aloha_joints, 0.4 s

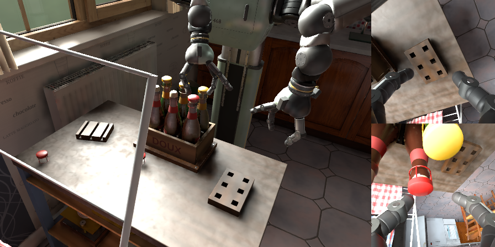R joints 113 16 -101 119 -66 -10 79, 495 52 289, 40 26 -88, -43 90 7, 50, tips 0 -35 145, 23 99 132, 0 33 146, -23 98 133. L joints 124 48 -130 95 -73 26 9, 537 336 252, -6 -9 -99, 55 83 -11, 51, tips 0 35 145, 23 -101 131, 0 -33 147, -23 -103 129. Torso joints 732. Base. Camera 1217 378 702, -73 -37 -57, -48 87 5
[2.160, 0.839, -2.270, 1.666, -1.273, 0.461, 0.162, 0.40, 0.000, 0.035, 0.145, 0.023, -0.101, 0.131, 0.000, -0.033, 0.147, -0.023, -0.103, 0.129, 1.976, 0.285, -1.763, 2.076, -1.146, -0.173, 1.379, 0.40, 0.000, -0.035, 0.145, 0.023, 0.099, 0.132, 0.000, 0.033, 0.146, -0.023, 0.098, 0.133, 0.732, 0.000, 0.000, 0.000]

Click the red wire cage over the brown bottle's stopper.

[2.160, 0.839, -2.270, 1.665, -1.272, 0.461, 0.161, 0.41, 0.000, 0.035, 0.145, 0.023, -0.103, 0.129, 0.000, -0.034, 0.147, -0.023, -0.103, 0.128, 1.945, 0.281, -1.751, 2.073, -1.110, -0.182, 1.365, 0.40, 0.000, -0.036, 0.145, 0.023, 0.102, 0.130, 0.000, 0.034, 0.146, -0.023, 0.102, 0.130, 0.732, 0.000, 0.000, 0.000]
